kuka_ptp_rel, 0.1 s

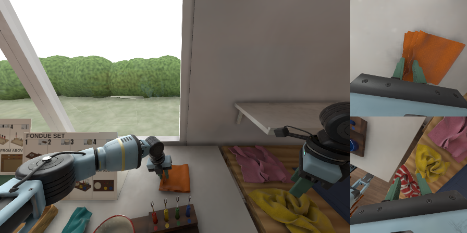R joints 134 73 -97 124 102 -97 5, 390 -345 248, 0 1 -100, 72 -69 -1, 42. L joints 102 16 -98 68 90 -68 52, 575 57 17, 0 -17 -98, 0 -98 17, 22. Torso joints 430. Base. Head 0 29. Camera 192 0 577, 88 0 -48, 0 -100 0

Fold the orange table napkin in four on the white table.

R: PTP_REL {A1 -0.01, A2 0.02, A3 -0.01, A4 -0.03, A5 -0.01, A6 0.01, A7 -0.05}
L: PTP_REL {A1 0.00, A2 -0.04, A3 0.00, A4 -0.05, A5 0.01, A6 -0.01, A7 -0.01}
L: GRIP(22.5)
